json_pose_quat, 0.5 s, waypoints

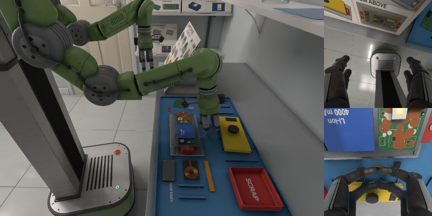R 557 -261 26, 20 -4 -98, 22 98 0, 6, tips 18 -11 131, 18 11 131, -18 6 130, -18 -6 130. L 373 122 125, 0 0 -100, 0 -100 0, 126, tips 18 74 147, 18 -74 147, -18 -74 147, -18 74 147. Base. Camera 288 -692 465, 16 79 -59, 98 -20 0
{"right": {"position": [0.557, -0.261, 0.026], "rotation": [0.101, 0.109, 0.989, -0.011], "gripper": 0.006, "thumb": [0.018, -0.011, 0.131], "index": [0.018, 0.011, 0.131], "middle": [-0.018, 0.006, 0.130], "ring": [-0.018, -0.006, 0.130]}, "left": {"position": [0.373, 0.122, 0.125], "rotation": [0.001, -1.000, 0.000, 0.001], "gripper": 0.126, "thumb": [0.018, 0.074, 0.147], "index": [0.018, -0.074, 0.147], "middle": [-0.018, -0.074, 0.147], "ring": [-0.018, 0.074, 0.147]}, "base": [0.000, 0.000, 0.000]}

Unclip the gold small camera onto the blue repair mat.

{"right": {"position": [0.558, -0.262, 0.011], "rotation": [0.103, 0.111, 0.988, -0.011], "gripper": 0.000, "thumb": [0.018, 0.001, 0.124], "index": [0.018, -0.006, 0.120], "middle": [-0.018, -0.010, 0.120], "ring": [-0.018, 0.010, 0.120]}, "left": {"position": [0.372, 0.122, 0.125], "rotation": [0.000, -1.000, 0.000, 0.000]}}
